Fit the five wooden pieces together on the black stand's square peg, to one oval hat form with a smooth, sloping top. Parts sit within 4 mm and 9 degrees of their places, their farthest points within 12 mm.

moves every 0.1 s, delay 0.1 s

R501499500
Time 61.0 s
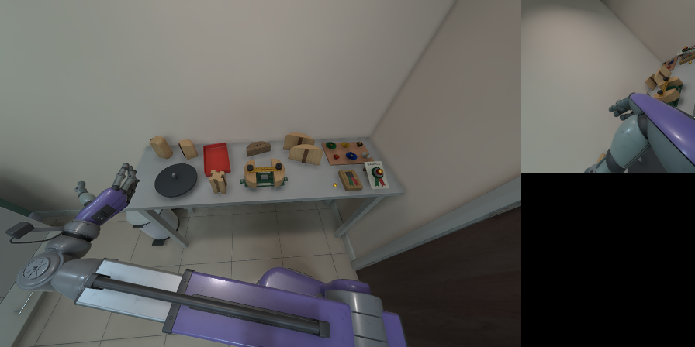C552 R395593328449502586586496551093t515490622i521603619m504605623r487605619l472601598e421599267

R501497501
R502490501e499491501
R502481501e500482501
R502475500e499477500
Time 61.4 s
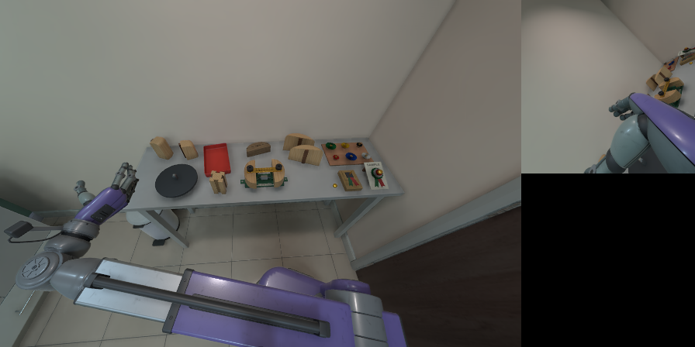C552 R395590328449502586586496551093t515490622i521603619m504605623r487605619l472602598e421596267

R501474500e498476500
R501474500e498476500
R501476501e499477500
R501482501e499482501
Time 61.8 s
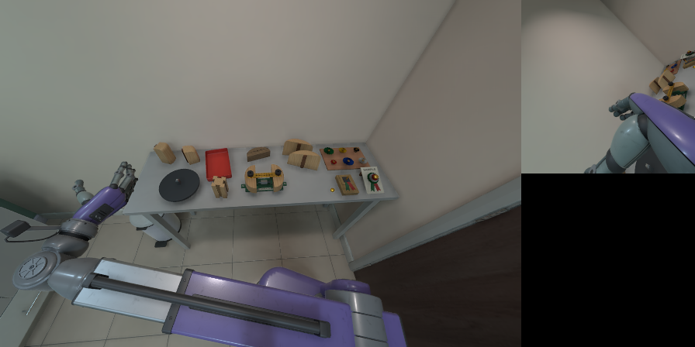C552 R399592322448502585585496552093t515490622i521603619m504605623r487605619l472602598e426599260

R502489500e499490501
R502496500
hold
hold
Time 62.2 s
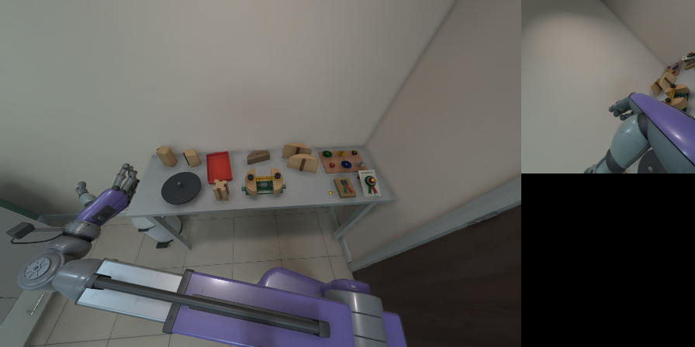C552 R395597321448502585585496552093t515490622i521603619m504605623r487605619l472602598e422603260

hold
hold
B503504500
B511514500
B522527500
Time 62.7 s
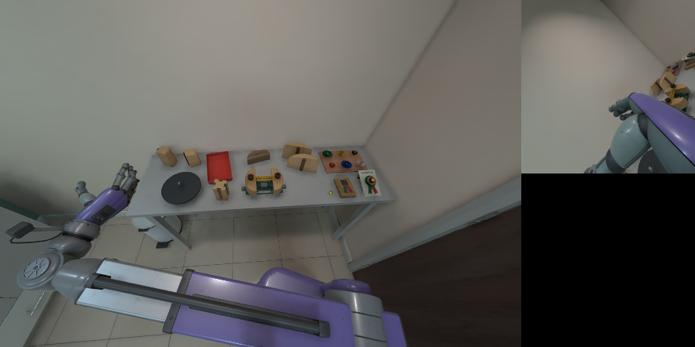C552 R395596321448502585585496552093t515490622i521603619m504605623r487605619l472602598e421603262

B529536500
B531538500
B527534500
B519524500
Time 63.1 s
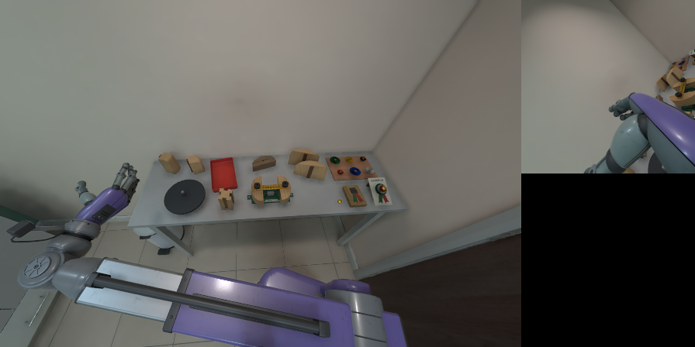C551 R394596334449503586586496551093t515490622i521603619m504605623r487605619l472602598e420602273

B508511500
hold
hold
hold
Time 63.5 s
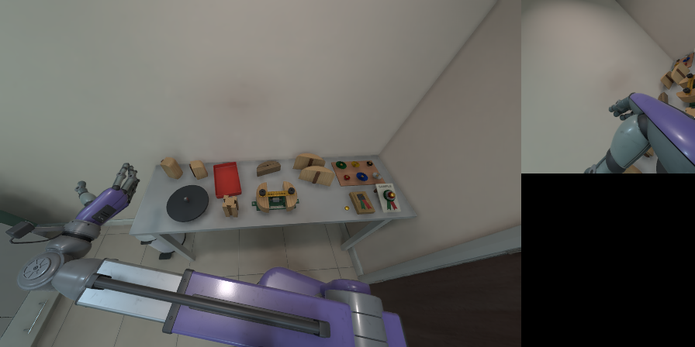C552 R394596323449502586586496551093t515490622i521603619m504605623r487605619l472602598e421602262

hold
hold
hold
hold
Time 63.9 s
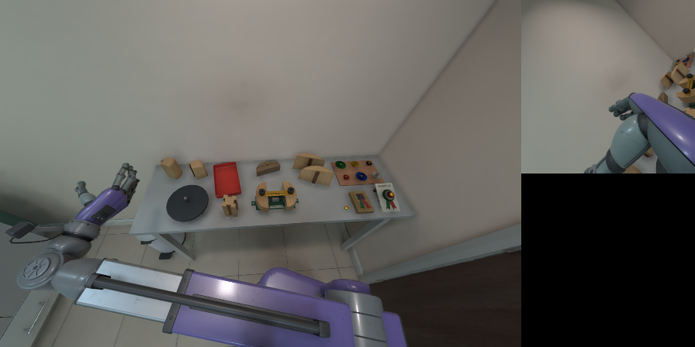C551 R393595326449502586586496551093t515490622i521603619m504605623r487605619l472602598e419601264

R509504502t500503500i500497501m500497500r500497500l500498501
R518510504499501500500t500505500i500496501m500495500r500495500l500497502
R528518505496504498500i500496501m500495500
R533525506493506497500t500505500m500495500r500496500
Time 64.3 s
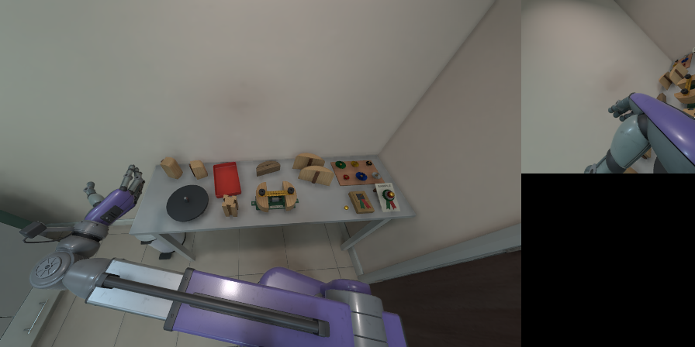C551 R399600327452505587587496549091t515495622i521600620m504601623r488601620l472599600e424604265

R536529507491508496500t500504500m500495500r500496500l500497501
R539532508489511495500l500497501
R540533508487512495500i500499501m500498500
R539532508486512496500i500496501l500501500
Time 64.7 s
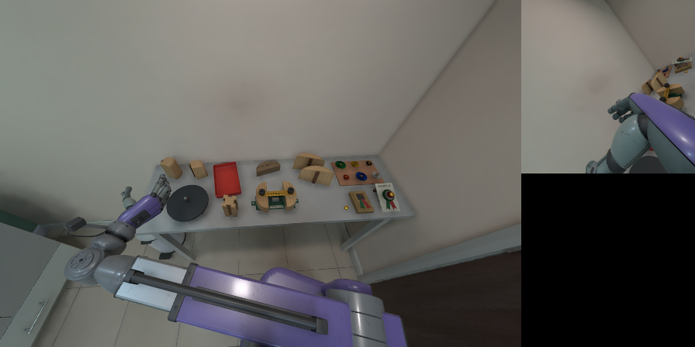C551 R415614330465521591593497537085t515498622i521599620m504596623r488597620l472596601e432609268

R539532508486512496500i500497501l501498501
R539532509487512497500
R539533509486511498500l500499500
R539533509486511498500l499500500
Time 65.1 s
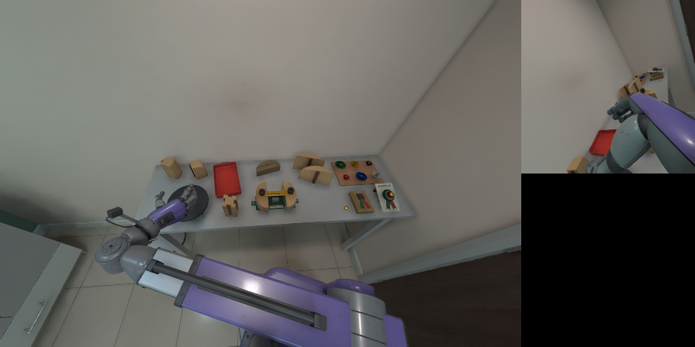C551 R433629334481540590598499521083t515498622i521596621m504596623r488597620l473594602e440613274

R539533508486512498500l500500501
R539533509486512499500
R539532509486511500500
R539532509487510500500l500501499
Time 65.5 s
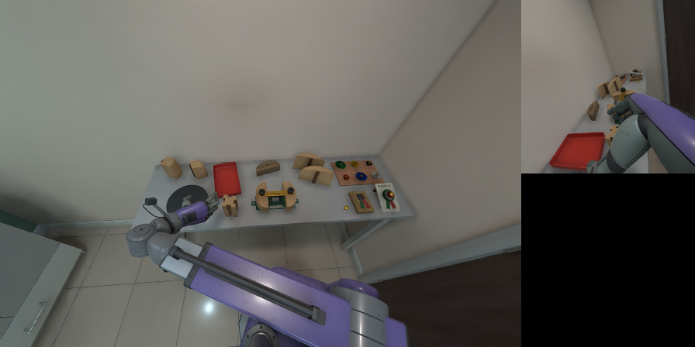C551 R450644337496558581600500505083t515499622i521596621m504596623r488597620l472594602e448618283

R536530508490508500500
R532528507493506500500
R522523504496503500500
R512516502498501500500
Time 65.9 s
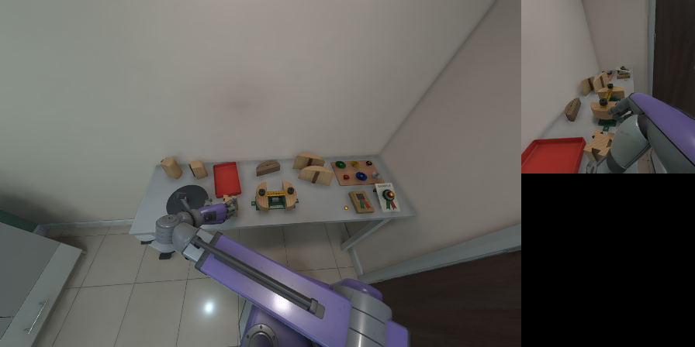C551 R463657339503566575600500496083t515499622i521596621m504596623r488597620l472595602e456625289

R506509500
R502503500
hold
hold
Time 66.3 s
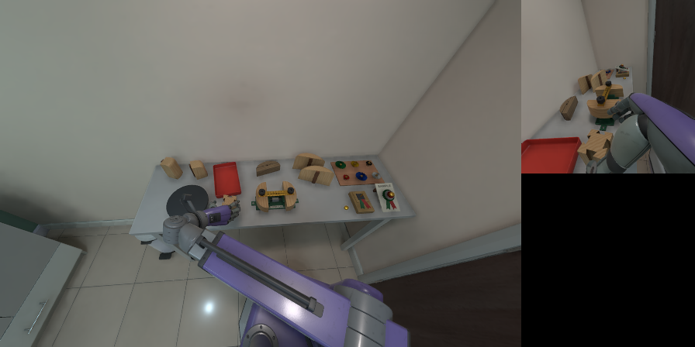C551 R464660339503567574600500496083t515499622i521596621m504596623r488597620l472595602e457627289

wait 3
R502499500
hold
R502499500
hold
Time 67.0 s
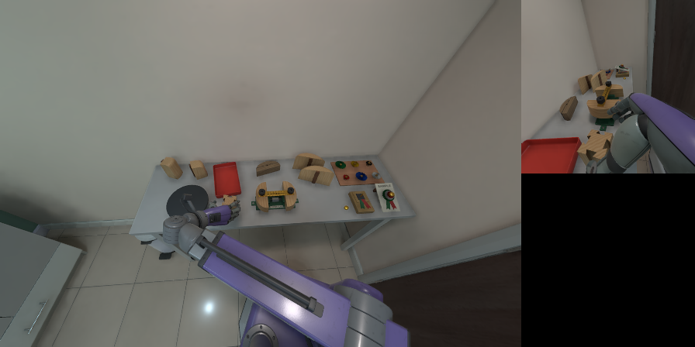C551 R464660339503567574600500496083t515499622i521596621m504596623r488597620l472595602e457626289

hold
R502511503
R503523505
R503529506
R502529506
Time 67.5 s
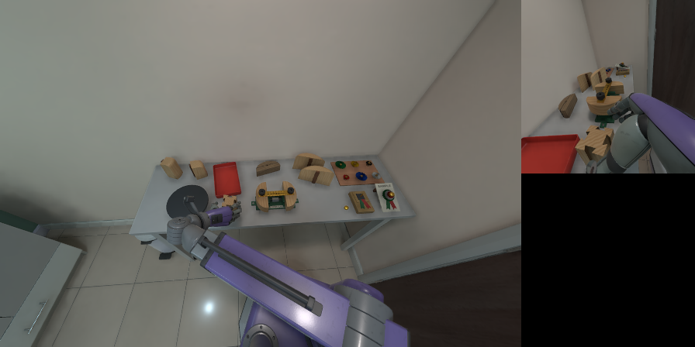C551 R465668341503566575600500496083t515499622i521596621m504596623r488597620l472595602e458633290

R501525505
R501520504
R501511502
R501503501
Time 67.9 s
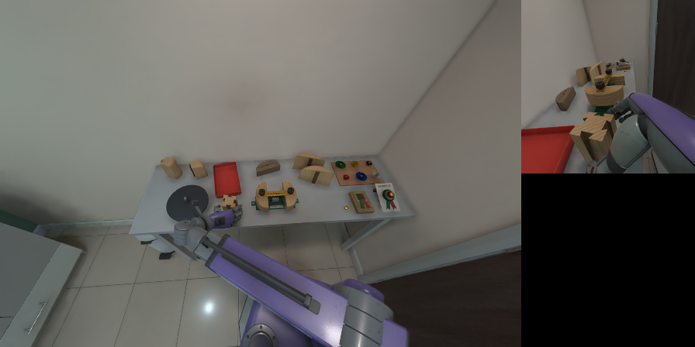C551 R465677343503566575600500496083t515499622i521596621m504596623r488597620l472595602e457640292

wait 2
Rt500503500i500498500m500497500r500497500l500497501
Rt500507500i500495501m500493500r500494500l500495502
Rt500510500i500492502m500490500r500491500l500492503
Rt500511500i500490501m500489500r500489500
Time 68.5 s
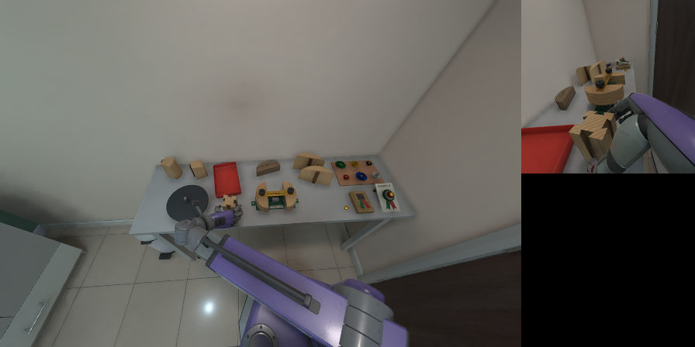C551 R465677343503567574600500496071t515504622i521591622m504590623r488591620l472591604e457640292

Rt500509500i500489501m500489500r500489500l500494502
Rt500507500i500489500m500489500r500489500l500493502
Rt500505500i500495500m500495500r500496500l500493502
Rt500495500i500501500m500499500r500495500l500493502
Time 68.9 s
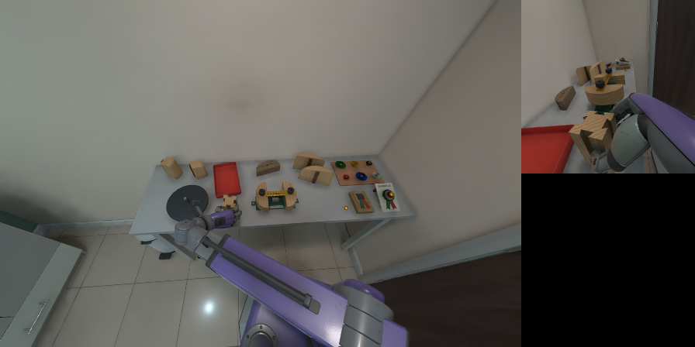C551 R465677343503567574600500496054t515511622i521580623m504580623r488579620l472582606e457640292

Rt500505499i500499500m500499499
Rt500514498i500493500m500496499
Rt501521497i500489500m500493499
Rm500493499r500496499
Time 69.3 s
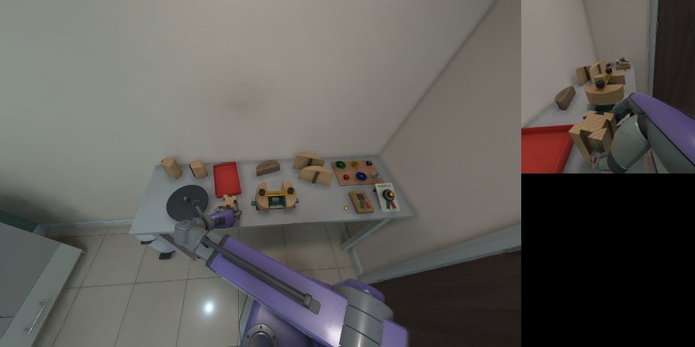C551 R465677343503567574600500496052t516513622i521580623m504580623r488577620l472578607e457640292

R501495500t501521495i499485498m500488498r500495499l500497500
R501487500l500496501
R499479502501499502500t501522495
R495474506503496505500
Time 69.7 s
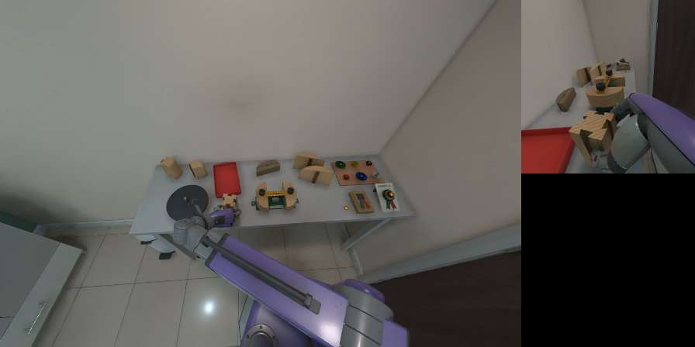C551 R465672343502567575600501497051t516513622i521579623m504579623r487573619l472574608e458636292

R491476511505493506500
R488482515506491506500
R488487515506491505500
R491491511504493503500
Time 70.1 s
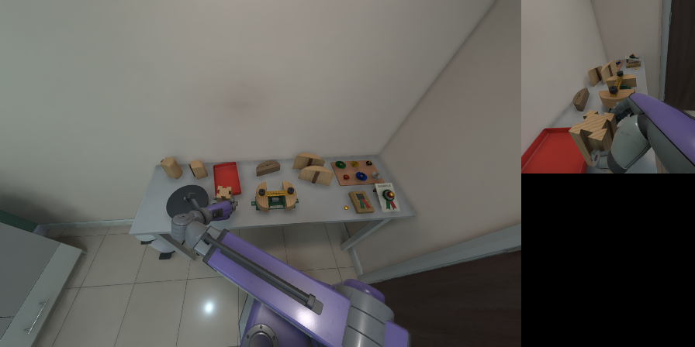C551 R459664349488560579599509509051t516513623i521579623m504579623r487573619l472574608e460630292

R495495506503496502500
R499498502502498501500
hold
R501499500
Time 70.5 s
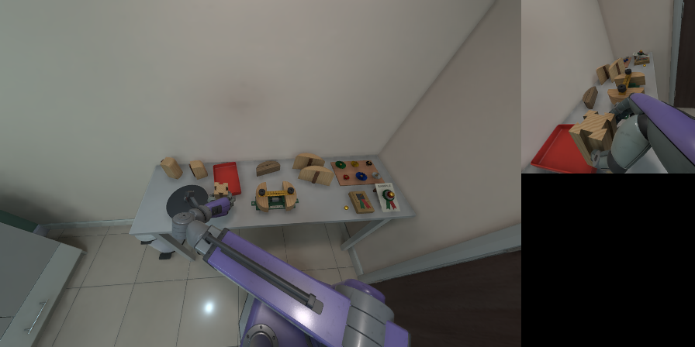C551 R458662351484558580599510513051t516513623i521579623m504579623r487573619l472574608e460630292

hold
R499498503501498501500
R495496507502495502500
R489493512504491502500
R483490517506487503500
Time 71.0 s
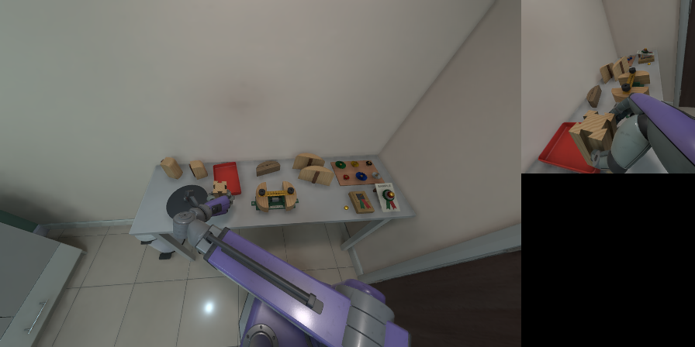C551 R455661354477555580597512520051t516513623i521579623m504579623r487573619l472574608e461630293

R480489521507484503500
R479488522508483503500
R478489521509482503500
R478490518508482502500t500522495i500486499
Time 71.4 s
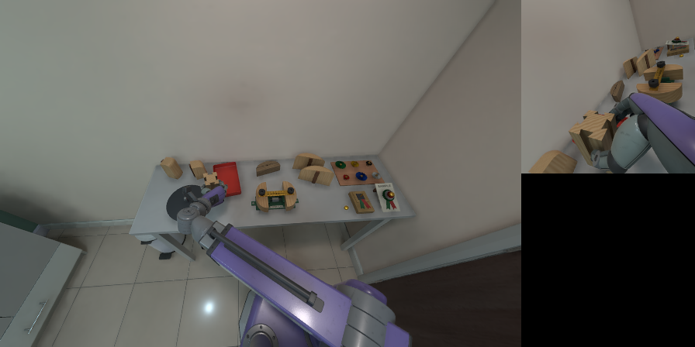C551 R444656363455545577589512544051t516513623i521579623m504579623r487573619l472574608e463630297

R479491516508482501500
R480491514508482500500
R481492512507481500500
R483493511507481499500
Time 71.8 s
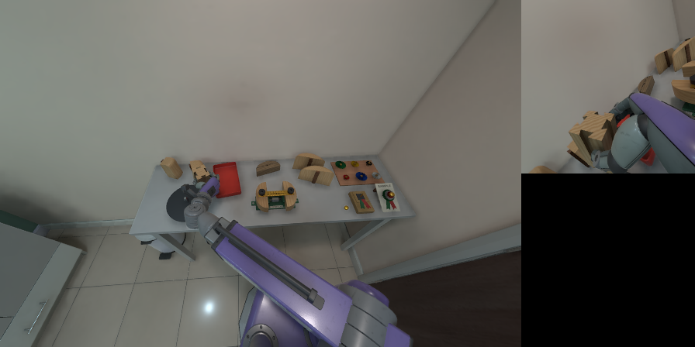C551 R434653369436538567574506567051t515513623i521579623m504579623r487573619l472574608e467632301

R484493508507481499500
R485494506507482498500
R487496504507482498500
R489497502506481498500
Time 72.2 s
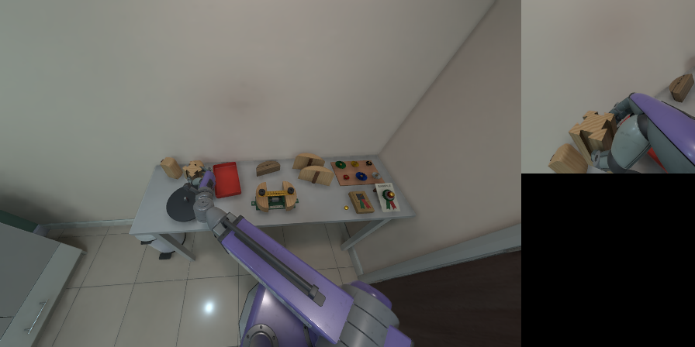C551 R427651372421534551553496585051t515513623i521579623m504579623r487573619l472574608e472634306

R490497500506481497500
R491498499506482497500
R493498497505482496500
R495498495505481496500
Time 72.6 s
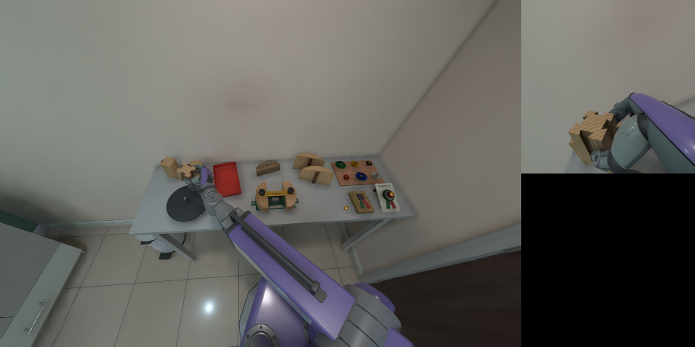C551 R422650371412535531528487595051t515513623i521579623m504579623r487573619l472574608e478635311

R497497494506481497500
R498498492505482496500
R499498491505482496500r500500501
R500498490504482495500
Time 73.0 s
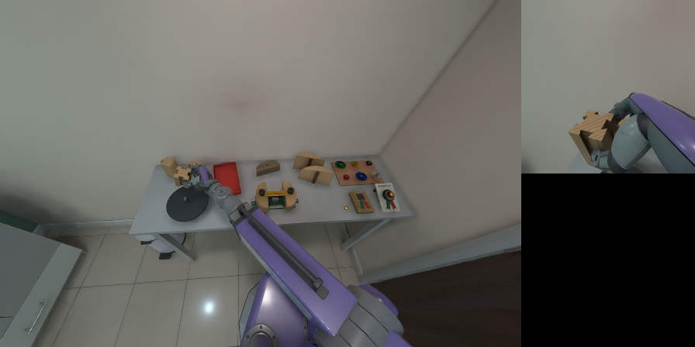C551 R420650366408539509500478598051t515513623i521579623m504579623r487573619l472574608e484635317

R500498490504481495500
R499498491504481496500r500499500
R497498494505482496500
R494498497505482495500
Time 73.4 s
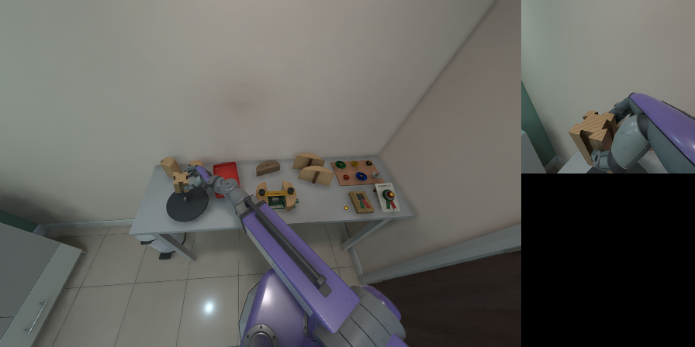C551 R419650362412546487472473592051t515513623i521579623m504579623r487572620l472574608e487634324

R492498499504481495500
R491498501504481495500
R490497503504482496500
R490497503503482495500
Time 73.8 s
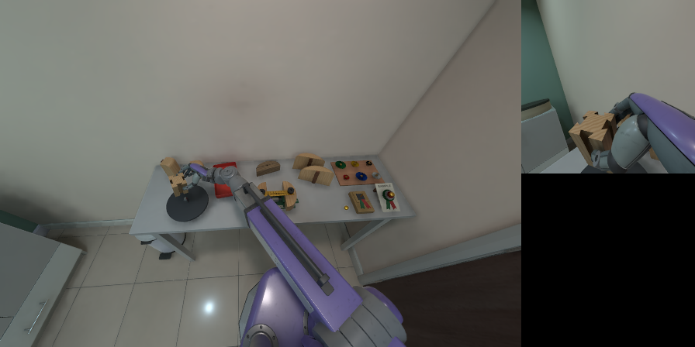C551 R415650361423554467446471579051t515513623i521579623m504579623r487572620l472574608e484631337

R491498503503482495500
R492498503503481495500
R493498503502481494500
R493498503502482494500
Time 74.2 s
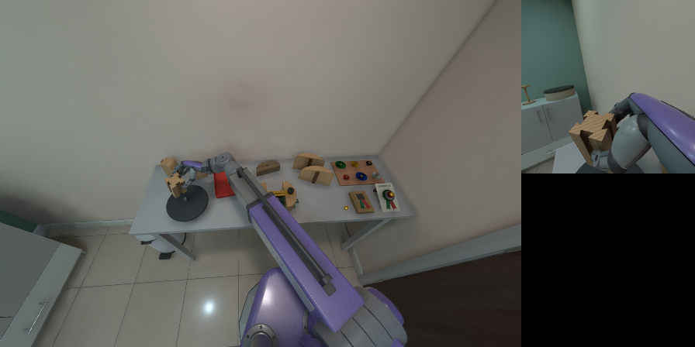C551 R412650362439561450424474560051t515513623i521579623m504579623r487572620l472574608e478627352

R494499502502482494500
R496500501501482494500
R497500501500482493500
R497500501500482493500
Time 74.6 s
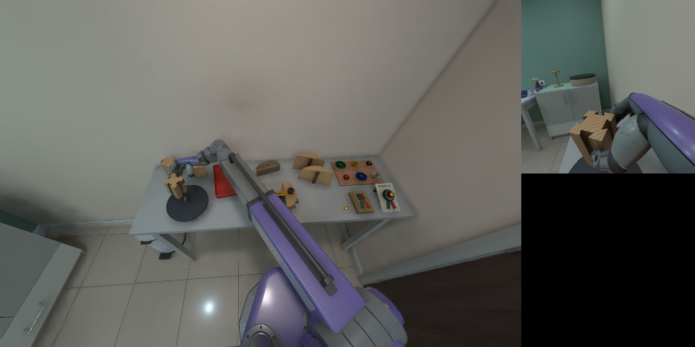C551 R411651363461567437409482537051t515513623i521579623m504579623r487572620l472574608e470624365

R497501501500482493500
R498502501499482493500
R498503500498482493500
R498504500498483493500
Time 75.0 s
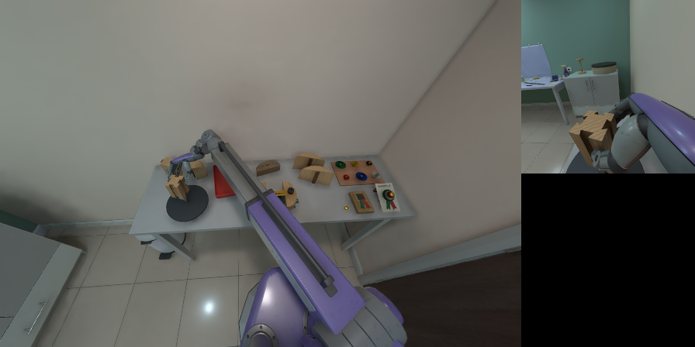C551 R410652363486569429401492511051t515513623i521579623m504579623r487572620l472574608e459622376

R498506500498485493500
R499508500498490495500
R500508500498494497500
hold
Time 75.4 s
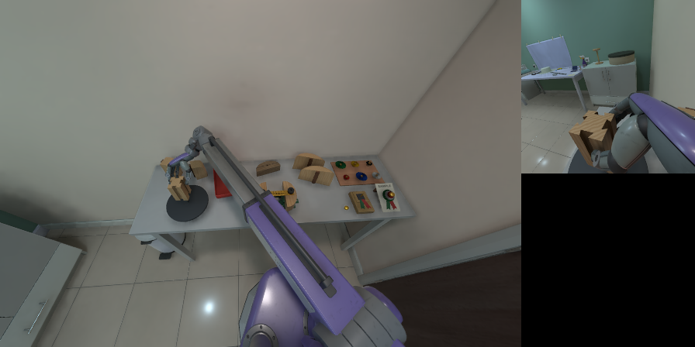C551 R410656363504567426400500495051t515513623i521579623m504579623r487572620l472574608e451624383

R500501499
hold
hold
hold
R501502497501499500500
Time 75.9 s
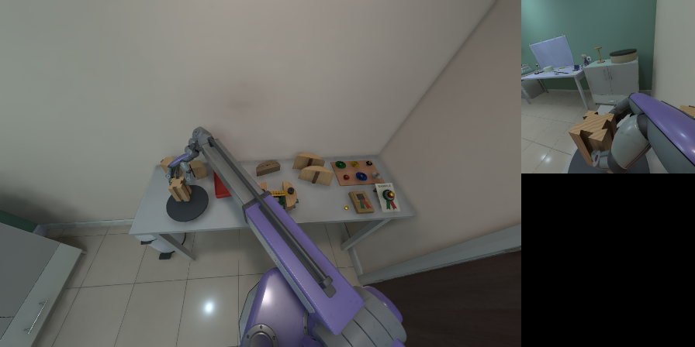C551 R410656363504567426400500494051t515513623i521579623m504579623r487572620l472574608e450624383

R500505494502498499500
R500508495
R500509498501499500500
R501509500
